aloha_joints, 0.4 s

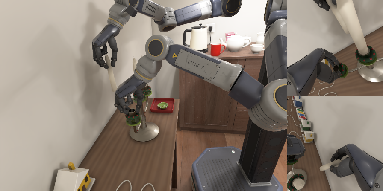R joints -9 86 -60 49 51 -75 25, 630 122 1104, 0 0 -100, 89 46 0, 11, tips 15 32 125, 24 58 125, 6 58 126, -10 41 61, -21 40 55. L joints 55 57 -72 98 42 -76 25, 550 240 971, -1 0 -100, -100 9 1, 20, tips 15 -29 124, 24 -63 125, 6 -65 125, -10 -43 56, -22 -42 51. Torso joints 618. Base. Camera 465 731 1288, 7 -88 -48, -99 -2 -11
[0.961, 0.997, -1.254, 1.702, 0.732, -1.324, 0.441, 0.21, 0.015, -0.029, 0.124, 0.024, -0.063, 0.125, 0.006, -0.065, 0.125, -0.010, -0.043, 0.056, -0.022, -0.042, 0.051, -0.156, 1.498, -1.054, 0.859, 0.887, -1.310, 0.432, 0.11, 0.015, 0.032, 0.125, 0.024, 0.058, 0.125, 0.006, 0.058, 0.126, -0.010, 0.041, 0.061, -0.021, 0.040, 0.055, 0.618, 0.000, 0.000, 0.000]

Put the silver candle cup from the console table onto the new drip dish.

[0.963, 1.074, -1.190, 1.447, 1.316, -1.272, -0.505, 0.06, 0.016, -0.040, 0.121, 0.023, -0.058, 0.123, 0.006, -0.061, 0.123, -0.011, -0.043, 0.056, -0.021, -0.042, 0.051, -0.157, 1.499, -1.054, 0.855, 0.887, -1.309, 0.429, 0.00, 0.015, 0.036, 0.124, 0.023, 0.056, 0.125, 0.006, 0.056, 0.125, -0.010, 0.041, 0.061, -0.021, 0.040, 0.055, 0.618, 0.000, 0.000, 0.000]
